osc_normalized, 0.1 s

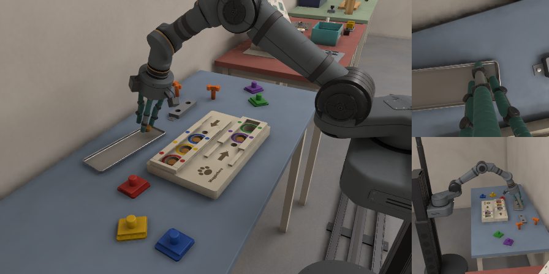R 755 75 41, 35 -2 -94, 43 -89 18, 31. Base. Camera 161 763 555, 40 -74 -54, -88 -47 0

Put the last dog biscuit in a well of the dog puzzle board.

[-0.108, -0.054, 0.063, 0.000, 0.000, 0.000, 0.56, 0.000, 0.000, 0.000]
